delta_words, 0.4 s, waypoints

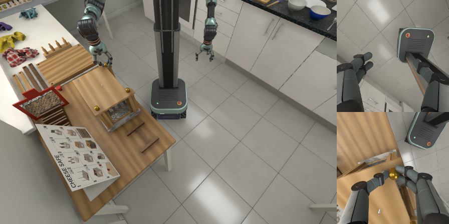R -393 695 752, 1 100 0, 92 -1 39, 14, tips 0 -16 144, 12 14 146, -12 16 146. L 264 905 1020, 0 100 0, -100 0 0, 90, tips 0 54 145, 12 -53 147, -12 -53 147. Base. Camera 1734, -2 86 51, 100 2 0

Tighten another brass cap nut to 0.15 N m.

R up 1 away 2 cw 52 close 14t500513495i500488495m500488496 L right 0 tipaway 0 open 1t500500501i500500500m500500500 B500500500
